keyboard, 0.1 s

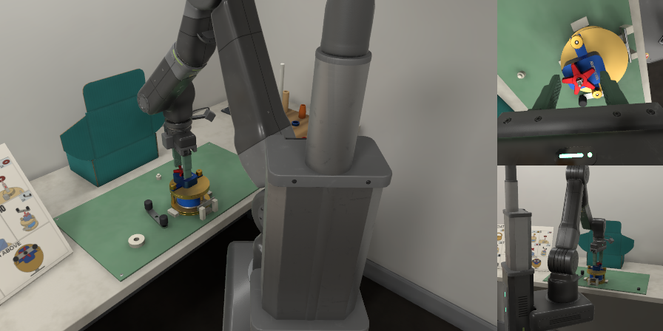R -173 592 935, 0 100 0, 52 0 -85, 57. Base. Camera 703, 1 53 85, 100 -2 0

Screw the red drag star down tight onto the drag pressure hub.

> q3
